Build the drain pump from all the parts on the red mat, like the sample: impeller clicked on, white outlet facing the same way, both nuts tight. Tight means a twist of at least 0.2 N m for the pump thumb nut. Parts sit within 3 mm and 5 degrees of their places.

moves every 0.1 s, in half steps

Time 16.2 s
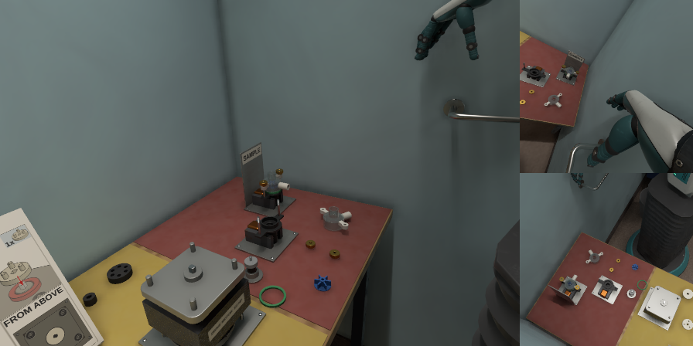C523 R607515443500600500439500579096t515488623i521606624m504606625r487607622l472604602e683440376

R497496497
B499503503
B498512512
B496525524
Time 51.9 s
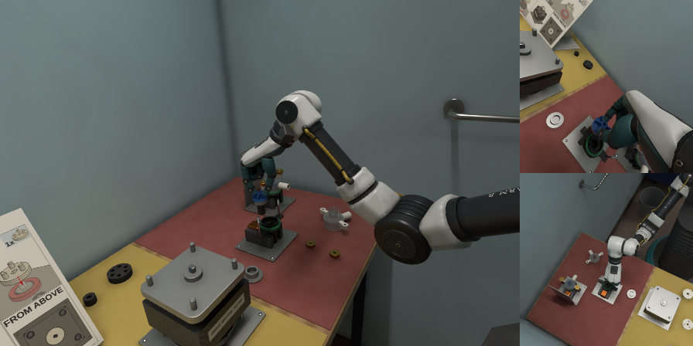C523 R497583422499600499403499524005t516532624i516558626m506545563r490543556l478541551e564580371

R527516561
R517540537
R509550514
R503542503
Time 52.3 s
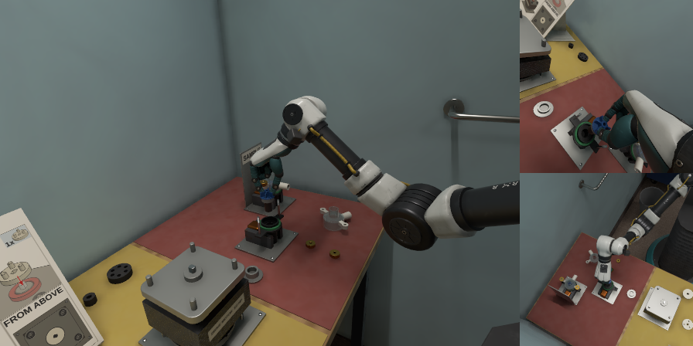C523 R500590432498600499403499524005t516532624i516558626m506545563r490543556l478541551e569579375

R500522497
hold
R500496497
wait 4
R503506497
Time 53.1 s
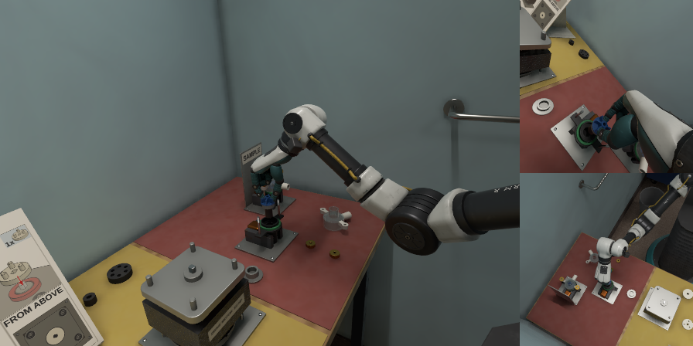C523 R500593432498600499403499524005t516532624i516558626m506545563r490543556l478541551e570581374

R501518499t501516494
R501528499
R500528497
R501528496
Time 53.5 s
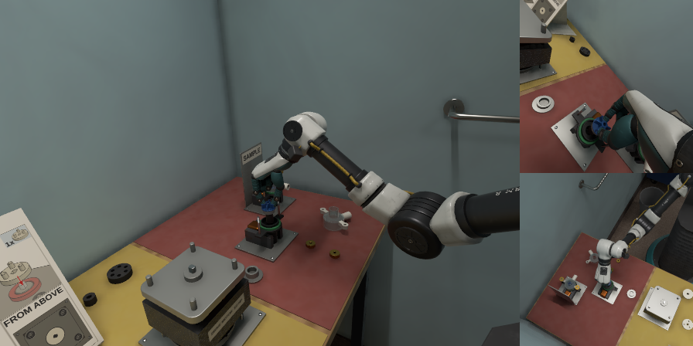C523 R500598432498600499403499524004t515532624i516558626m506545563r490543556l478541551e571582373

R500526497
R500526497
R500528497
R500524497
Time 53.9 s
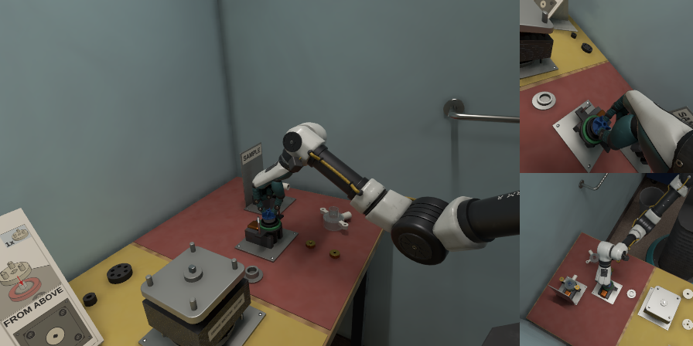C523 R500605432498600499403499524004t515532624i516558626m506545563r490543556l478541551e573585372

R500516497
R501506496
hold
R501500499
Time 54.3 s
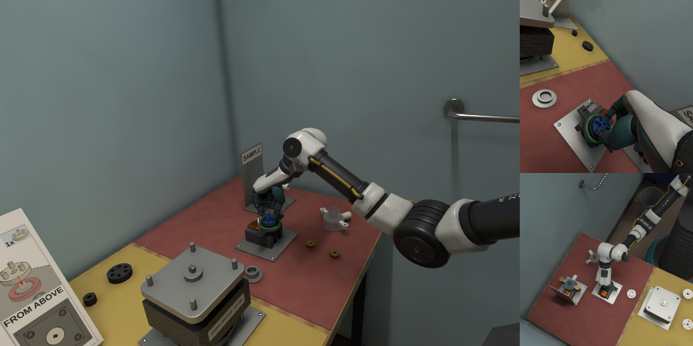C523 R500607432498600499403498524004t515532624i516558626m506545563r490543556l478541551e573586371

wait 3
Rt501508498i501492498
Rt500501500i500499500
Rt500498500i500502500
Rt500496500i499504500
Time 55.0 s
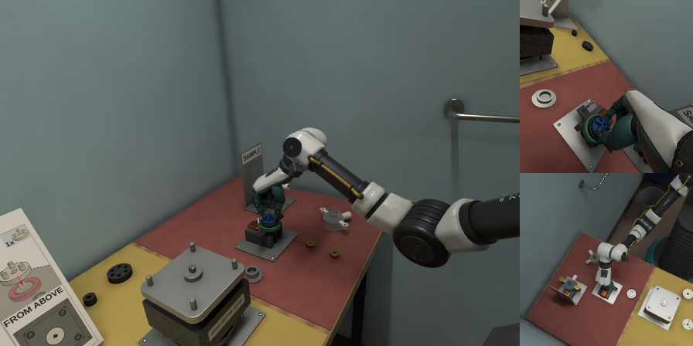C523 R500607432498600499403498524007t515530624i516559625m506545563r490543556l478541551e573585371

Rt500490500i499514500m500500502r500499502l500499501
Rt500483500i499521499m500497504r500497503l500499504
Rt500483500i500522499m500500505r500499505l500499503
Rt500494500i500509499m500499507r500499503l501499505
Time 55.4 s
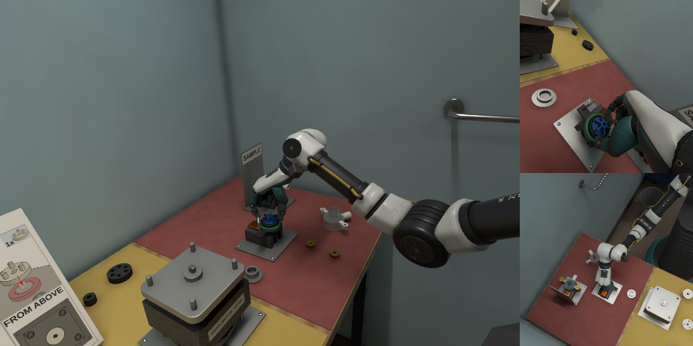C523 R500608432498600499403499524033t515514624i515580625m506544567r490541560l478540554e573585371

Rt500502500i500499500m500500506r500501505l500500503
Ri500495501m500500506r500499505l500500503
Rr500499505l500500502
hold
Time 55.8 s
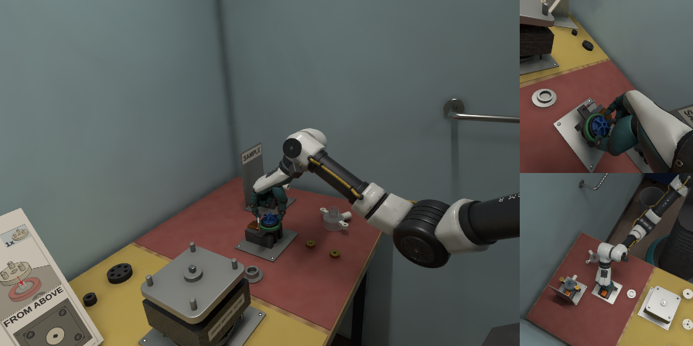C523 R500608432498600499403499524027t515518624i515576625m506544574r490540565l478540558e573586371

R500482497
R500458497l501500501
R511434500504496501500
R530422507507488501500
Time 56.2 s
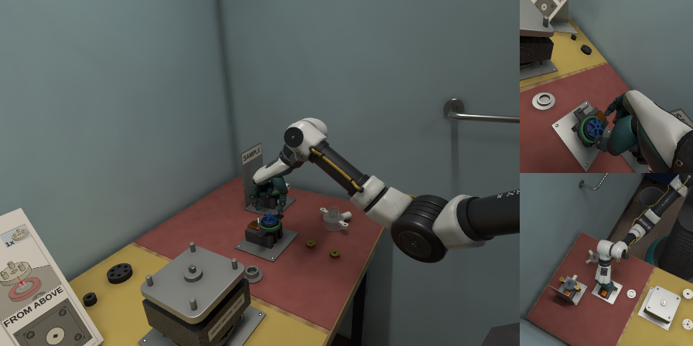C523 R501599433498600501402498522027t515518624i515576625m506544574r490540566l479540559e573584373

R552440515511480500500l500499501
R571474525517474500500
R582504528520470500500
R584516529521468501500
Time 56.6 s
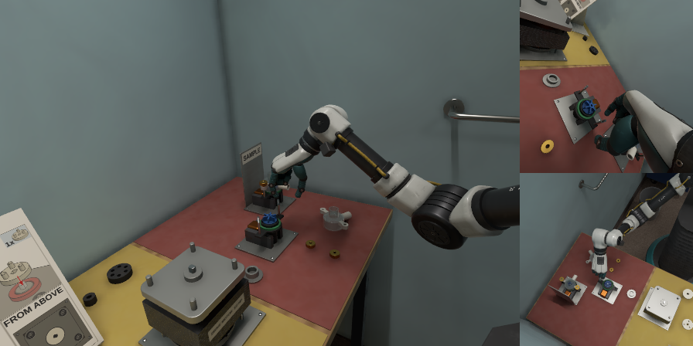C523 R513595438497599510400496506027t515518624i515576625m506544574r490540566l479539560e585582379

R584518529521468501500
R585520528520470500500
R585520528520470500500
R585520528520468500500
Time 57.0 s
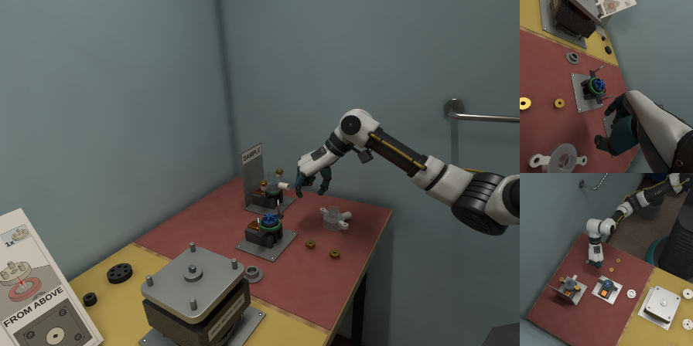C523 R532600446492596525402497481027t515518624i515576625m506544574r490540566l478539560e607580384

R585520531521468501500
R585520531521468501500
R578516527520472500500
R565512522517476500500
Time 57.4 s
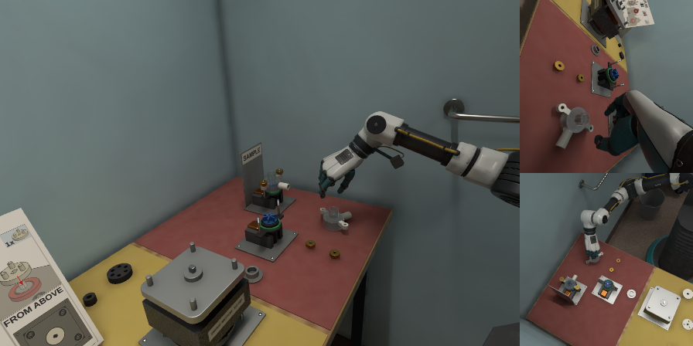C523 R548604452485592537408501461027t515518624i515576625m506544574r490540566l478539560e626571387

R545508514511484500500
hold
hold
hold
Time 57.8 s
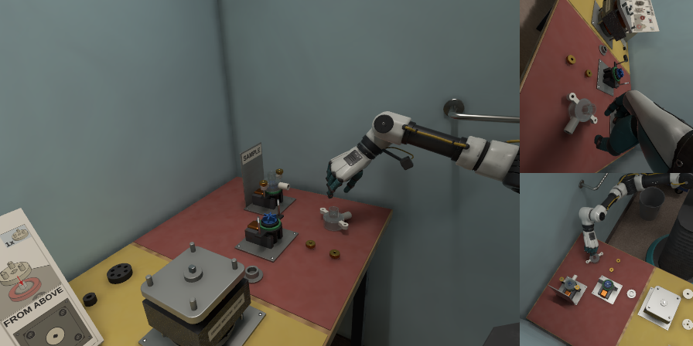C523 R552605454483591539410502456027t515518624i515576625m506544574r490540566l478539560e631566387

R500496497
hold
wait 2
R497500494492500497500
R493504490483500492500
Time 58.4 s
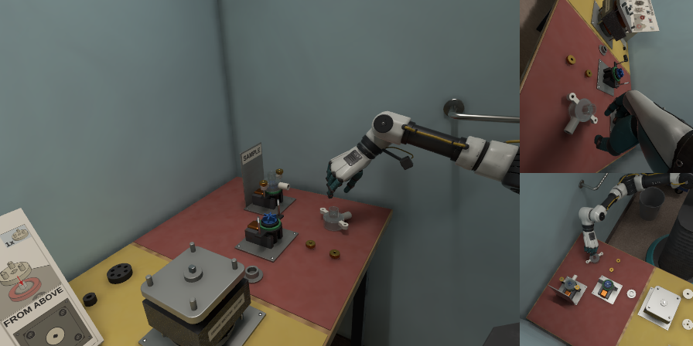C523 R552605454484591537410502456027t515518624i515576625m506544574r490540566l478539560e630567387

R487508487474500489500
R483508486469500486500
R482510485466500486500
R483512483466498486500
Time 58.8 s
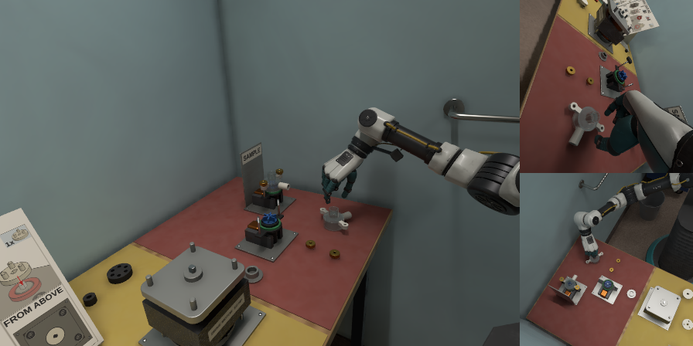C523 R549608451492598518410500456027t515518624i515576625m506544574r490540566l478539560e614572389

R486520483470500487500
R487528484476500487500
R494532489486500492500
R499526493
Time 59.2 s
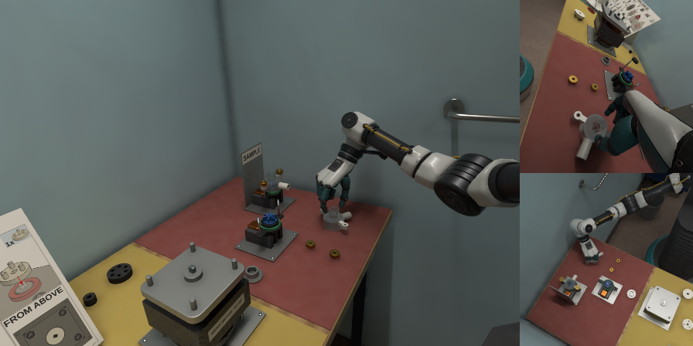C523 R547614448499600500411500455027t515518624i515576625m506544574r490540566l478539560e599572389

R503514497
hold
hold
hold
hold
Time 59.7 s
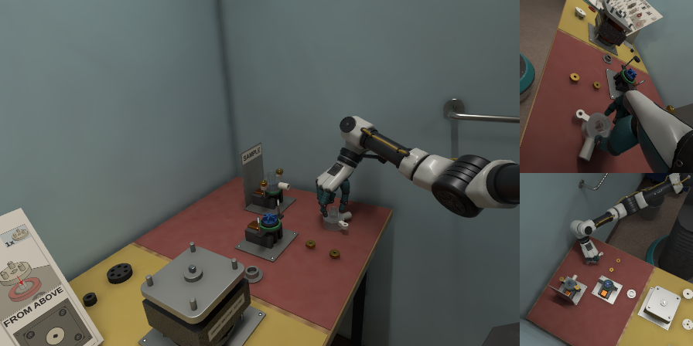C523 R547616448500600500411500455027t515518624i515576625m506544574r490540566l478539560e599572389

Rt500504500i500495500
hold
Ri500495500
Rt500504500i500495500
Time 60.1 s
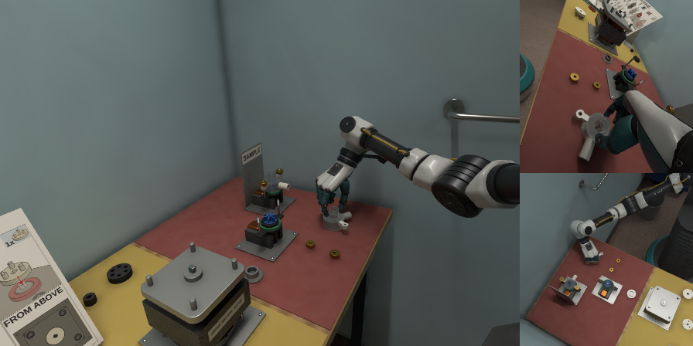C523 R547616448500600500411500455021t515522624i515571626m506544574r490540566l478539560e599572389

Ri500495500
Rt500503500i500495500
Rt500503500i500495500
Rt500503500i500494500
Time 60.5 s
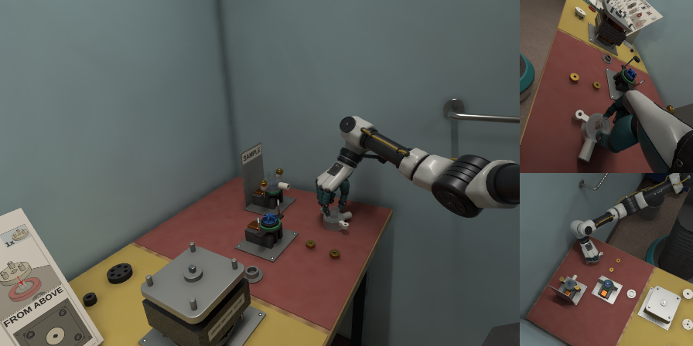C523 R547616448500600500411500455015t515525624i515566626m506544574r490540566l478539560e599572389

Rt500504500i500499499
Rt500503500i500495499
Rt500508498i501490497m500500498r500500498l500501498
Rt501513497i502485496m500500497r500500497l501500497
Rt501513496m500500497l501501497
Rt501515496i502485495m500500497r500500497l501501497
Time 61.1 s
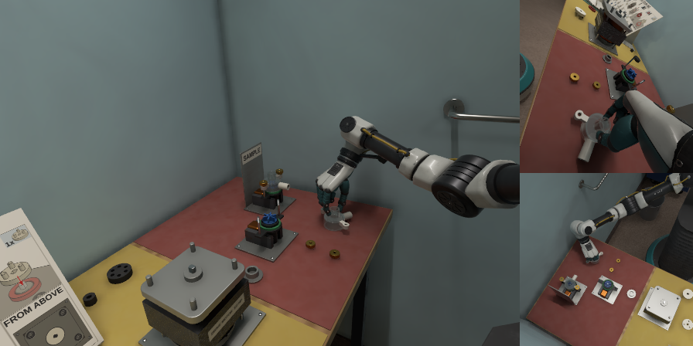C523 R547617448500600500411500455013t515526624i515563625m507544571r490540563l479540557e599572389

Rm500500497r500500497
Rt501512497i502487496m500500497l500500498
Rm500500497r500500497l500500498
Ri502488497m500500497l500500498
Rm500500497r500501497l500501498
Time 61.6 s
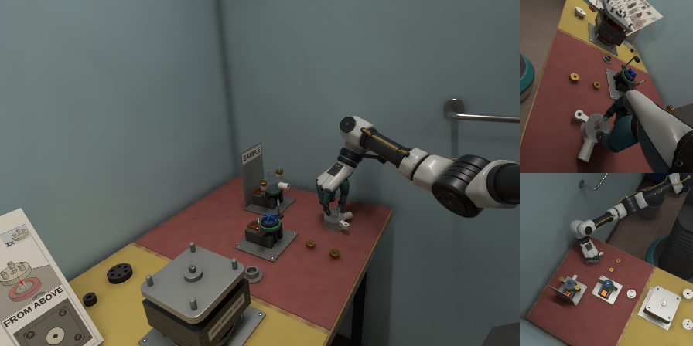C523 R547617448500600500411500455013t515526624i515563625m507544567r490540560l479540554e599572389

hold
Rt500508499i501492498m500500497r500501498l500501498
R501492496t500506499i501493498m500501498r500501499
R501468496t500507499m500500499r499502499
